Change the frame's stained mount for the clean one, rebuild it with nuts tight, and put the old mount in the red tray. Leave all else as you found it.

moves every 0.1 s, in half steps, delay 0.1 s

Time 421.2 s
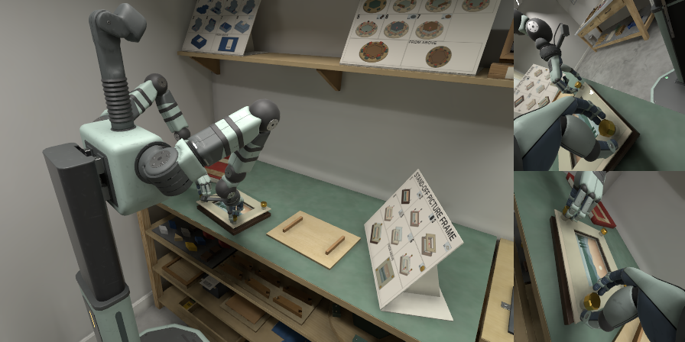C526 R475671505500600499517501599036t512515604i519563606m505564605r492534555e504561461 L439670546500600500433500574036t512485604i520436605m505436605r492466555e394560575

R499500499500412500500 L497500497500414500500
R500498500501396499500 L497500497500398500500
R499498499500390500500 L499500499501392499500
R499500499500406500500 L500500500501406499500e535508489
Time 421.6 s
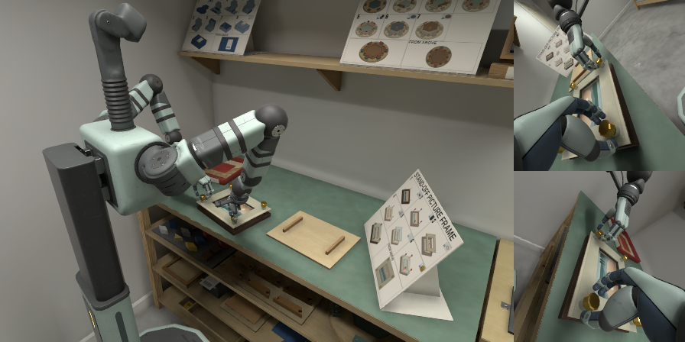C526 R475671505500600500453500588036t512515604i519563606m505564605r492534555e506560457 L439670545499600500402499518036t512485604i520436605m505436605r492466555e392561576

R500500497500432500500 L500498500501434499500
R498500496499448501500 L500498500501450499500
R497498497499454501500 L500498497501454499500
R497498497500456500500 L500498494501454499500e590486434
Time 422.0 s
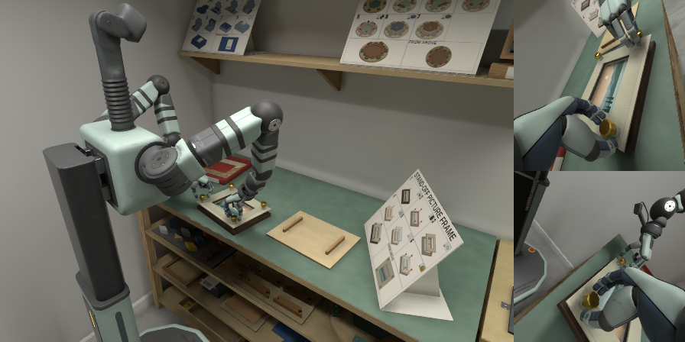C526 R475671505500600500414500551036t512515604i519563606m505564605r492534555e502560464 L439670546500600500406500466036t512485604i520436605m505436605r492466555e405559569

R499500499500456500500 L500498497501454499500e587498428
R499500499499456499500 L500498497500454500500e579510431
R499500499499456499500 L500498500500454500500e566520439
R497500500500456500500 L500498500501454499500e554526449
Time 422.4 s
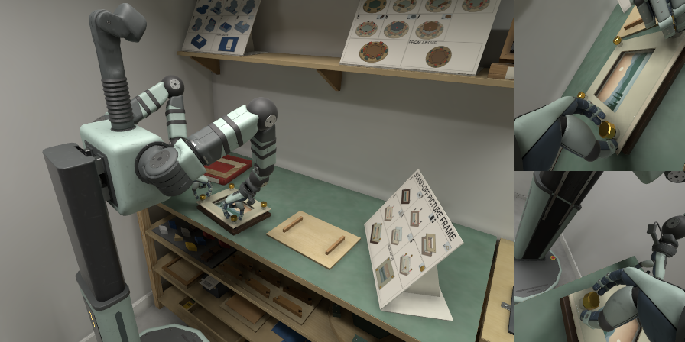C526 R476671505500600500403500523036t512515604i519563606m505564605r492534555e498560472 L439670545500600499420499440036t512485604i520436605m505436605r492466555e421560555

R497500500500454500500 L499500499501450499500e544528456
R497498500501436499500 L499498499500432500500
R497498500501416499500 L499498499500414500500
R496500499499404499500 L497498500503402500500
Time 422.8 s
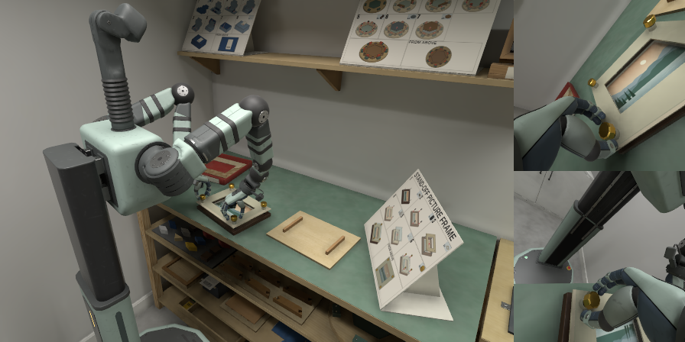C526 R476671505500600501402500480036t512515604i519563606m505564605r492534555e489560483 L440670545500600499453499412036t512485604i520436605m505436605r492466555e430564543

R497500500499398499500 L496500499501396499500
R497498500500426500500 L496500499500424500500
R497498500500468500500 L496500499500468500500
hold
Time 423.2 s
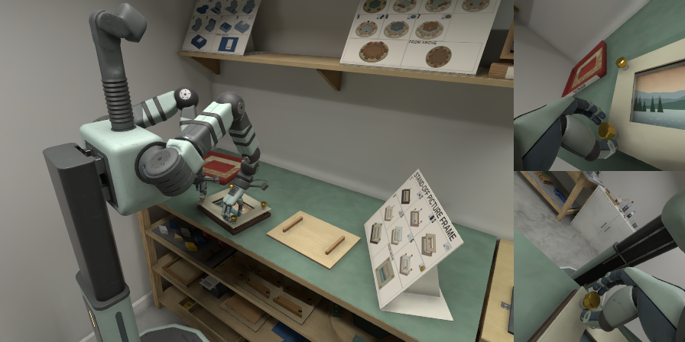C526 R475671505500600500431500428036t512515604i519563606m505564605r492534555e474561495 L439670546500600500513500401036t512485604i520436605m505436605r492466555e433566540

L500498497500500500500
hold
Ri501499500
Rt500504500i501495500m500496500 Lt501496500i500504500m500504500
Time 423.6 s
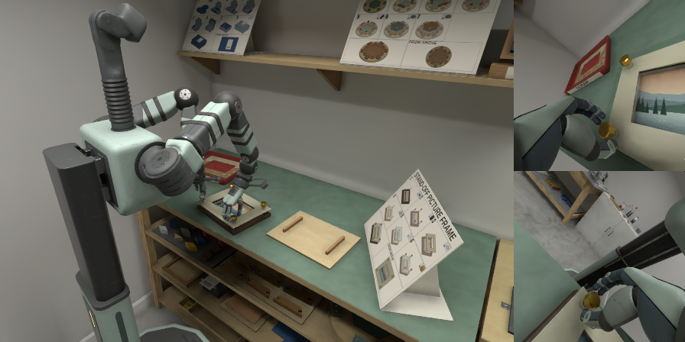C526 R476671505500600500432500427036t512515604i519563606m505564605r492534555e474561495 L440670545500600500513500401036t512485604i520436605m505436605r492466555e432566540

Rt500505500i500494500m500493500 L499500499i500507500
Ri500494500m500496500 Lt500496500i500505500m500504500
Rt500504500i500495500m500496500 Lt500497500i500505500m500504500
Rt500504500m500496500 Lt500497500i500504500m500504500
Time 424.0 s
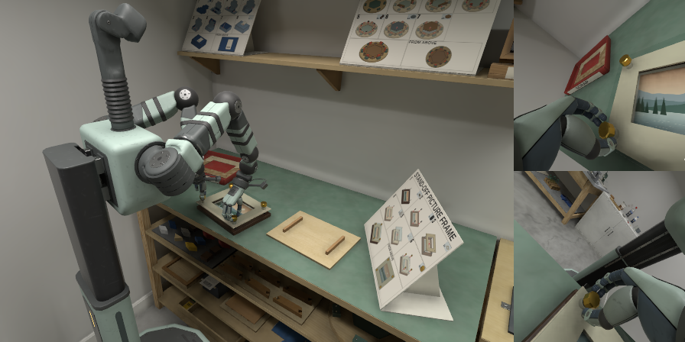C526 R476671505500600500431500427026t513519604i520557606m505559605r492534555e474561495 L440670545500600500513500401027t513481604i520442605m505441605r492466555e433566540

Rt500504500i500499499m500496500 Lm500504500
Rt500502499i499497499m500500499 Lt500497500m500499500
Rt501508498i499493499m500498499r500500499 Lt500497501i500499500m500499500
Rt501515496i499490498m500495498r500500497 Lt500501500i500501500m500501500
Rt501516495i499489497m500493498 Lt500494499i499505499m500505499r500500499
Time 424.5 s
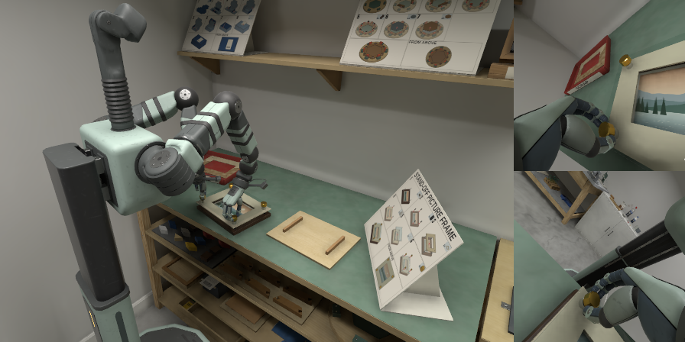C526 R476671505500600500431500427020t513523604i520555606m505556604r492534555e474561495 L440670545500600500513500401023t513478605i520444605m505442605r492466555e433566540

Rt502517495i498488497m500492498 Lt501488496i499508498m500508497r500500497
Rr500500498 Lt501485496i499508498m500508497
Rr500500498 Lt501485495i499509497m500509497
Rt502516496i499489497m499494498r500500498 Lt501485496r500500498
Rt501513496i499491497m499496498r500500498 L498498496m499509497r500500498
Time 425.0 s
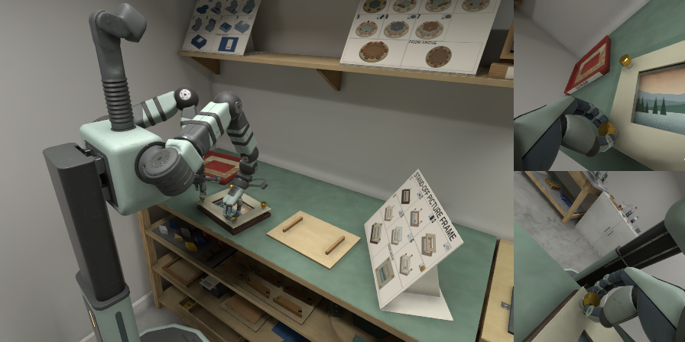C526 R475671505500600500431500427018t513523604i520554606m505554605r492534550e474561495 L440670545500600500513500401019t513477604i520446605m506444605r492466552e433566540

R501498499t501510498i499492498m500497499r500500498 Lt501484495r500500498
Rt501507498i499494498m500498499r500501498 Li499509498r500500498
R500498500500502500500t501506498m500498499 Lr500500498
R499498499500532500500t501505499i499494498m500498499r500501499 L500498497500532500500i498510497r500499498
R499500499501576499500t501507499i499493498 L500500497500576500500
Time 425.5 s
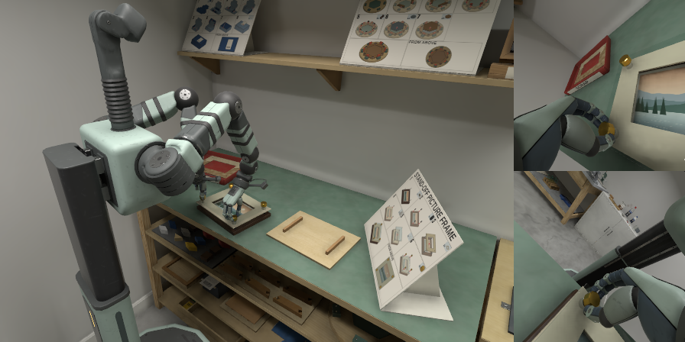C526 R475671505500600500425500434019t512523604i521555606m505555605r492535548e477561493 L440670545500600500504500400018t513476604i520446605m505444605r492466549e433566539

R500500497501600499500t501511497i498491497m500495498r500501500e602498418 L500500497501602501500t501485496i498508498r500499499
R499498499501606501500t502515496i498490497m500494498r500501499 L499498499501606501500
R499498501501590501500t503514496 L500498500500588500500
R499498501500564500500 L499500501500564500500t501487496i499507498m501507498r500499499e452486571
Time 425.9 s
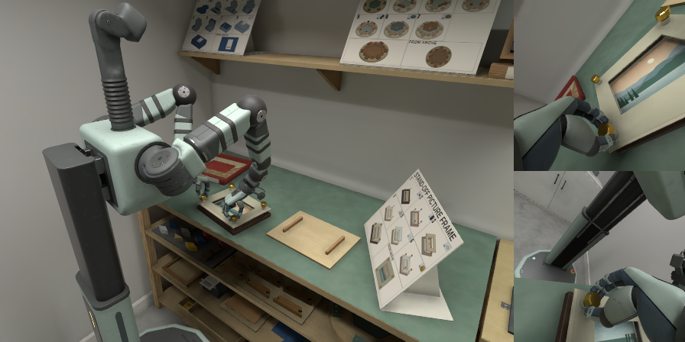C526 R476671505500600500400500501018t511524604i521554605m505555605r492536547e496561476 L440670545499600500437500422019t513477604i520447605m504445605r492465548e428563546

R497496500500550500500t504512496m500495498 L497500503500550500500t501488497i499505498m501506498e449480562
R497496500500546500500t504512497i498491498 L499500501500546500500t500489497m500505498e441478563
R497498500501544501500 L497500500500546500500t499490498i500504499m500504499e428482570
R497498500500544500500t503512497m500496499 L497500500499546501500t498490497m500503499e420490570
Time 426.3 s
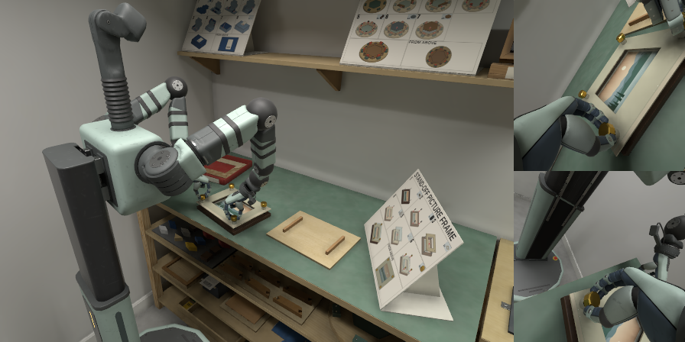C526 R476671505500600500407500536018t512523604i520554606m505554605r492536547e501560467 L440670545500600500414500449019t514478604i520447605m505446605r492464547e416559559

R497498500500546500500t502511497i498492498m500497499 L499500501499546501500t498487497i499505499m500504499e418502569
R497498500500546500500t502510498i499493498m500498499 L499500501499546499500t498489497
R497498500500544500500t502508498 L499502501499546499500
R497498500500552500500t502507498i499494498m500499499 L500502503500556500500t497491498i499504499m501504499
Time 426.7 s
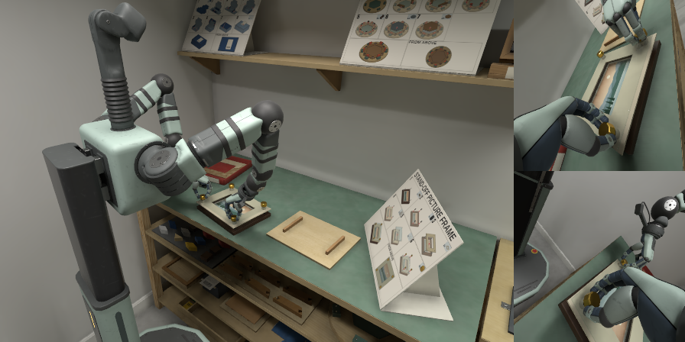C526 R475671505500600500424500565019t512522604i521554606m505554605r492536547e505561460 L440670545500600500402500481019t514478604i520447606m505445605r492464547e400560572

R497498500501574499500i499495499m500499500 L500502503499576501500m501503499
R499498501501592499500t503508498r500500501 L500502503499592501500t497492498
R499498501500600500500t503512497i499494498m500498499 L499502504499602501500
R497498500500600500500t504514497m500497499 L499500504499602501500t497492498i500503499m500502499
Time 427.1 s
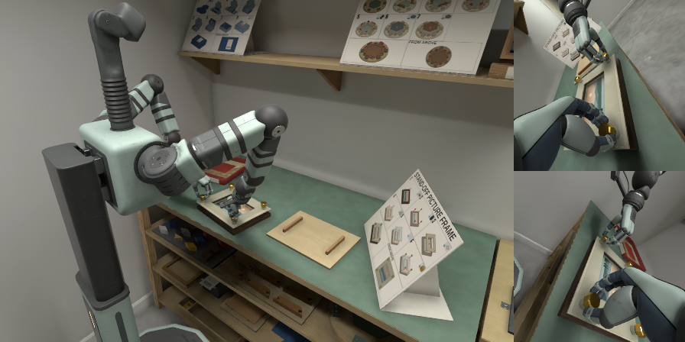C526 R475671505500600500478500598019t512522604i521553606m505554605r492536548e507562456 L440670545500600501410499543020t514478605i520447606m506445605r492464547e392560576

R497498500500580500500t503512497r500500499e490504534 L499500504497582500500
R497498500500558500500t504512497 L500502503499558499500t497491498
R497498500500546500500i498493498 L500500500500548500500t497490497i499504499m500504499
R497500500500544500500t503511497e453484576 L500500500501548501500t497488496i498506498m500505498
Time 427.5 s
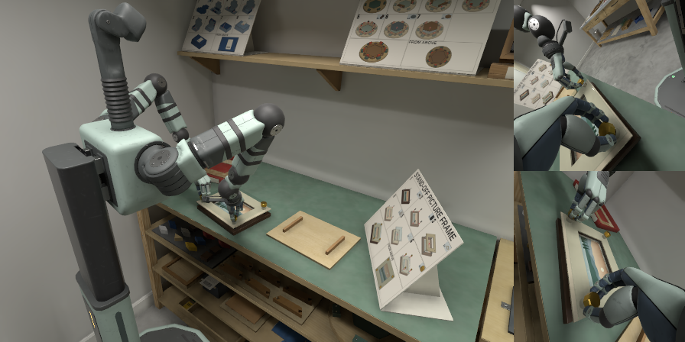C526 R475671504500600500527501596019t512522604i521554605m506554605r492536547e503562465 L439670545501600500441500581020t514478604i521446605m506445605r492464547e398559573

R497500500500544500500t503510498e437486589 L501500501500546503500t498486496
R497500500499544499500e430494591 L501500501499544501500i499507498m500506498
R497500500499544499500e430508585 L501500501500544500500t498483495i499508498m500507498
R497500500499544499500e433518577 L500500500500544500500i498509497
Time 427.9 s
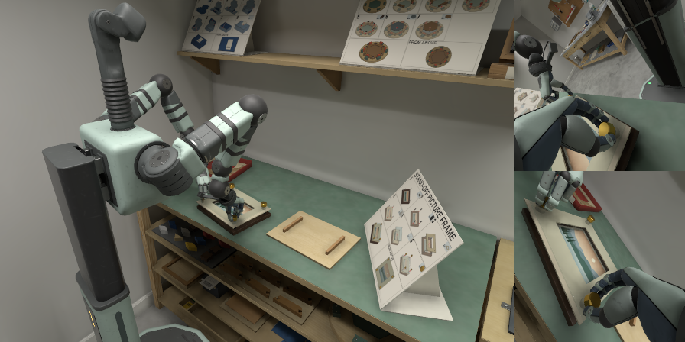C526 R475671505499600500557500582019t512522604i520554605m505554605r492536547e490561482 L439670545501600500471500596019t513477604i521446605m506445605r492464547e404560570

R497500500499544499500t504510498i499494499m499498499e444524562 L501500499500544503500m499508497
R499500499499552499500t505510498e451530552 L501500499500552503500t498486495i498508497
R499500499500570500500t505509498e442526550 L501500499501570501500t498486496m500507497
R499500499500586497500t504508498i499494498 L503498500500586500500
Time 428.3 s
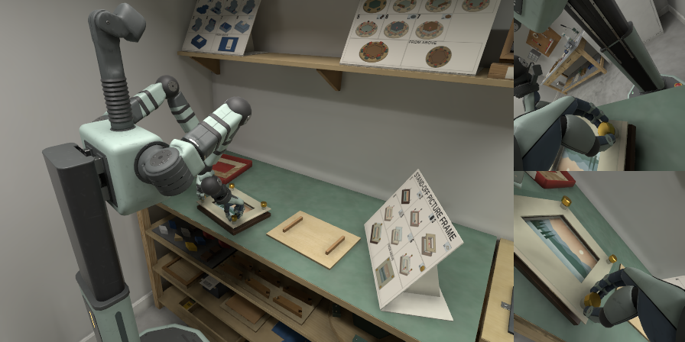C526 R475671505499600500585501553019t512523604i520554606m505555605r492536547e479566494 L439670545500600500512500599018t513477604i520446605m505445605r492464547e413560563

R499500499500598497500t504506498i499495498m501499499r500500501 L501498499500598503500t499484495m500508497
R497500497499600499500t503505499m501500500 L503498497500598503500i498509498
R497498497499564499500t504507499m500498500r500499502 L503498497500564503500m500509497
R497498497499524499500t504512497i499492498m500496499 Li498509497
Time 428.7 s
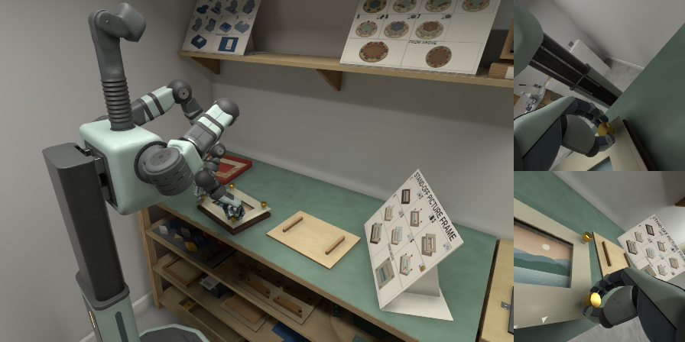C526 R476671505500600501600500493020t513522604i520554605m505555605r492536548e472567498 L439670546500600500567500574018t513476604i520446606m505444605r492464547e427561547

Rt504518494i499489497m500493497 Lt499485496
Rt503517495i499490497r500501499 Lt499487496i498508497m500508497
Rt502511497i499492498m500496498 Lt499490497i499506498m500506498
Rt501503499i499497499m500499499r500500499 Lt500496499i500502499m500502499
Rt500499500i499500500m500501500r500499501 L501498499t501500500i500500501m500499500
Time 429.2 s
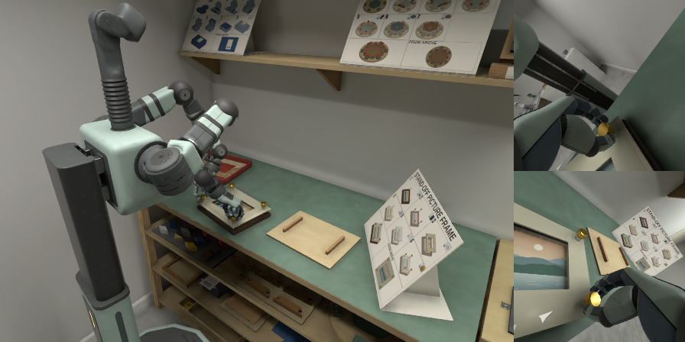C526 R475671504501600500600499491019t513523604i521555606m505555605r492536548e471568499 L439670546500600500568500573019t513477604i521446605m505444605r492464547e427561546

Rt500499500i499501500 Lt500501500i500499500
R499498499500492500500t500499500m500501500 L501498499501494501500
R499498499500456500500t500499500i500501500m500501500 L500500497501456499500t499501500i499500500m500499500
R499500499499418501500t500497500i500503500m500503500 L499500499501416499500t500503500i499498500m500497500
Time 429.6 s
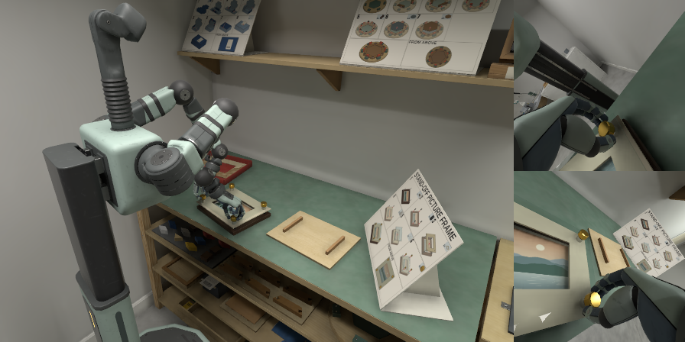C526 R475671505500600500600500505023t513521604i520557606m505557605r492535549e471567499 L440670546500600500558500582023t513478604i521443606m505442606r492464547e425561550

R499498499500406500500t500493500i500508499m500506500r500500502 L497498500500406500500t500507500i499493499m500494499r500501502
R499498499500412500500m500506500r500499504 L497498500500412500500i499492499m500495500r500501504e427500574
R500500497500424500500t500496500r500499505 L497498497500426500500r500501505
R501500496500440500500i500501500r500499504 L498498496500442500500i500499500r500501505
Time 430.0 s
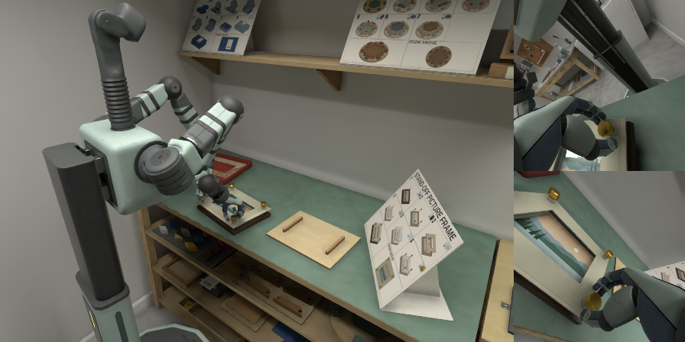C526 R475671505500600499576501564036t513515604i520564605m505563605r492534552e480564493 L439670546500600500497500600036t513484604i520435605m505437605r492465551e410560566

R501500496501452501500e569484436 L501498496501454499500r500501504
R498498496501456501500r500500502e566480427 L500498497501458499500r500501503
R497496497500456500500r500500501e570486415 L499500499500458500500r500500502
R499498499500456500500e568494410 L499500499500456500500
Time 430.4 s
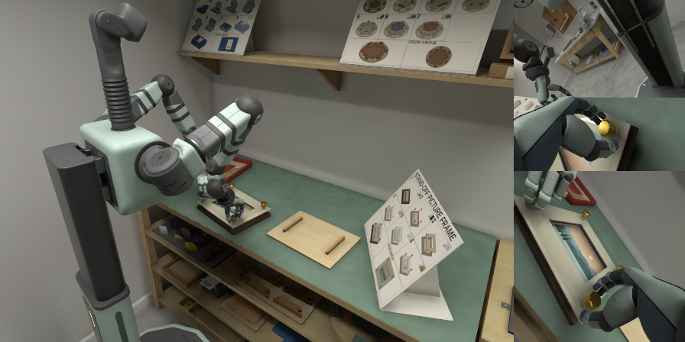C526 R475671504500600499550501586036t513515604i520564605m505563605r492534555e494561478 L440670546500600500464500593036t513485604i520436605m505436605r492466555e402560571

R499498499500454500500e557500416 L499498499500454500500
R500496500501452501500 L500498497501454499500
R499498501501450501500 L497498497501454499500
R500498500501448501500 L497498497501452499500
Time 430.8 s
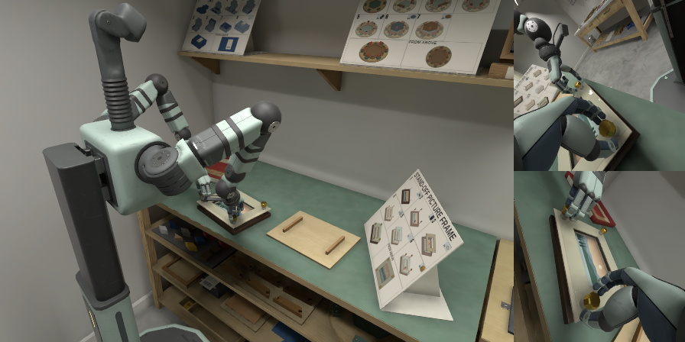C526 R476671505500600500518500598036t513515604i520564605m505563605r492534555e505563461 L440670546500600500434500575036t513485604i520436605m505436605r492466555e396560574

R499500499500428500500 L499500499501432499500
R497500500500406500500 L499500499499408499500
R499498499500394500500 L499500499500396497500
R499498499500394500500 L499500499501396499500e524508495
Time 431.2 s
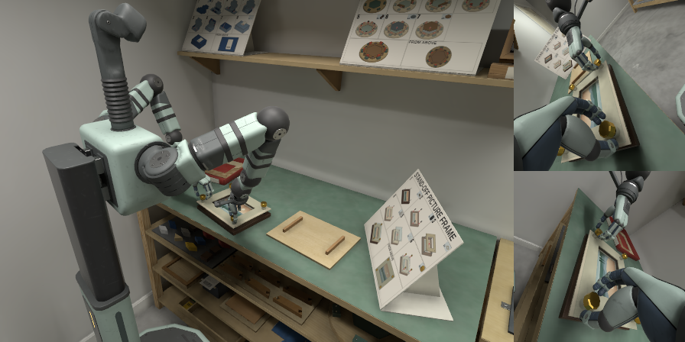C526 R475671505500600500447500585036t513515604i520564605m505563605r492534555e507562455 L439670545500600500401500512036t513485604i520436605m505436605r492466555e391561576

R499498499500414500500 L499498499501416499500e542502485
R500500497500438500500 L501498499501440499500e552496474
R498500496500452500500 L500500497501452499500
R497500497500456500500 L500498497500454500500
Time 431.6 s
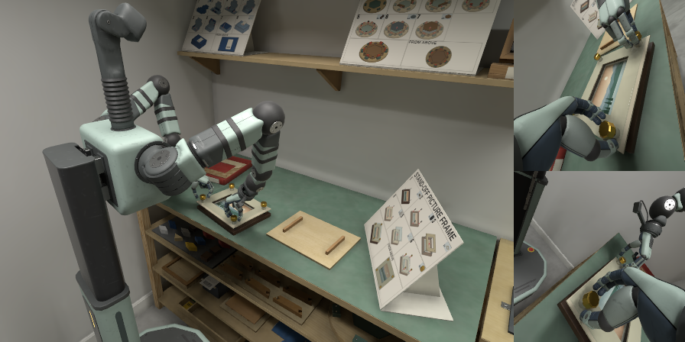C526 R476671505500600500417500556036t513515604i520564605m505563605r492534555e504561461 L439670545500600500404500471036t513485604i520436605m505436605r492466555e402561571

R497498497500456500500 L500498497500454500500e589488430
R497500497500456500500 L500498497500454500500e582504431
R499500499500456500500 L500498497501454499500e575516436
R497500500499456499500 L500498500501454499500e563524442
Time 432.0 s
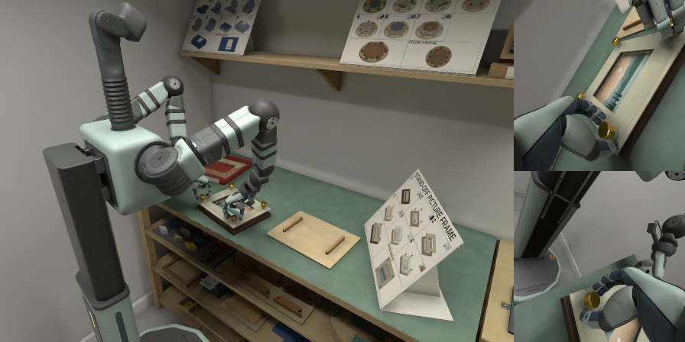C526 R476671505500600500403500525036t513515604i520564605m505563605r492534555e500561469 L440670545500600499419500441036t513485604i520436605m505436605r492466555e419560557

R497498500499456499500 L500498500500454500500e547526453
R497498500500446500500 L499500499501444501500e544526453
R497498500500426500500 L497500497503426500500
R497500500499412499500 L499498499501410499500
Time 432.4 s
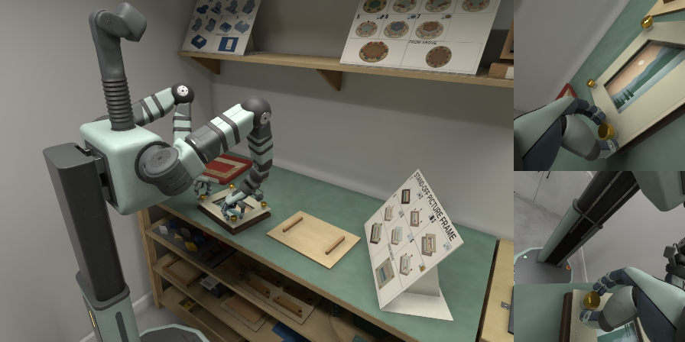C526 R476671505500600500404500473036t513515604i520564605m505563605r492534555e493561479 L440670545500600500458500409036t513485604i520436605m505436605r492466555e430565545

R499500499499402499500 L497498500501400499500e522504460
R497500500500406500500 L496498499501404499500
R496498502500442500500 L497500497500442500500
L496500499500480500500
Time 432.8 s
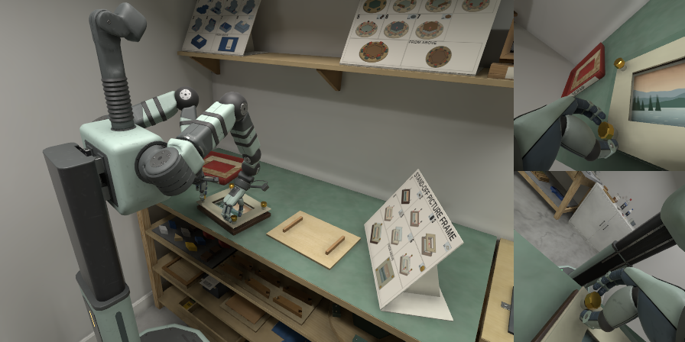C526 R476671505500600500430500428036t513515604i520564605m505563605r492534555e476561494 L440670545500600500510500401036t513485604i520436605m505436605r492466555e433566540

hold
L500498497
hold
Lm500501499
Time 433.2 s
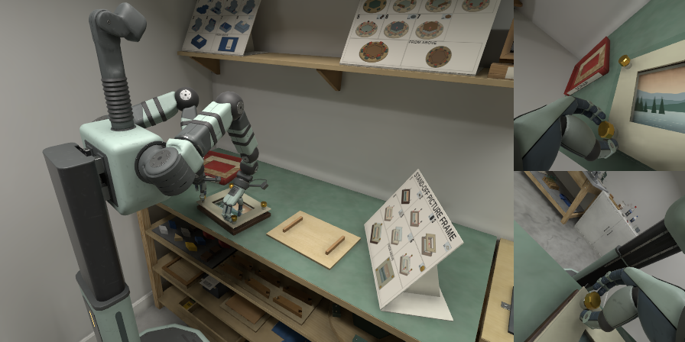C526 R476671505500600500431500428036t513515604i520564605m505563605r492534555e476561494 L440670545500600500512500401036t513485604i520436605m505436605r492466555e433566540

Rt500504500i500496500m500497500 Lt500497500i500503500m500504499
Rt500505500i500495500m500495500 Lt500496500i500507500m500505500
Ri500495500 Lt500496500i500504500
Rt499504500i500495500m500495500 Lt500496500i500504500m500504500
